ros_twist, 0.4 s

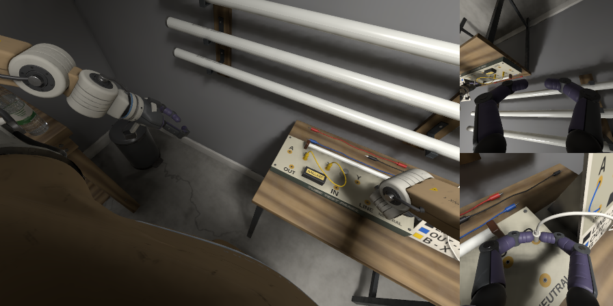R 560 -334 814, 59 -53 -60, -67 -75 1, 6, tips 0 -12 130, 0 11 131. L 343 352 988, 58 -27 -77, 42 91 0, 24, tips 0 21 130, 0 -20 131. Base. Head 31 56. Camera 78 39 1421, 48 28 -83, 51 -86 0

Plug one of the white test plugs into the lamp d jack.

right_twist: {linear: {x: -0.002, y: 0.000, z: -0.017}, angular: {x: 0.00, y: 0.00, z: 0.00}}
right_gripper: {position: 0.000}
right_thumb: {thumb_x: 0.000, thumb_y: 0.000, thumb_z: 0.000}
right_index: {index_x: 0.000, index_y: 0.000, index_z: 0.000}
left_twist: {linear: {x: 0.000, y: 0.001, z: 0.000}, angular: {x: 0.00, y: 0.00, z: 0.00}}
left_gripper: {position: 0.025}
left_thumb: {thumb_x: 0.000, thumb_y: 0.000, thumb_z: 0.000}
left_index: {index_x: 0.000, index_y: 0.000, index_z: 0.000}
cmd_vel: {linear: {x: 0.000, y: 0.000}, angular: {z: 0.000}}
head: {pan: 0.00, tilt: 0.00}
